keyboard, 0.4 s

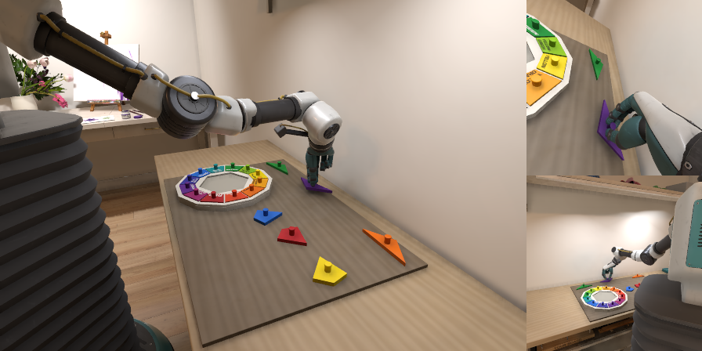R 133 364 809, 0 100 0, 15 0 99, 6, tips 15 34 124, 24 55 126, 7 55 126, -10 40 66, -21 39 59. Base. Camera 407, -1 39 92, 100 3 0

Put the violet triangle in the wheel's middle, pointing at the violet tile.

> a47 r28 w1 e2 l1 x6 little 0 0 -1
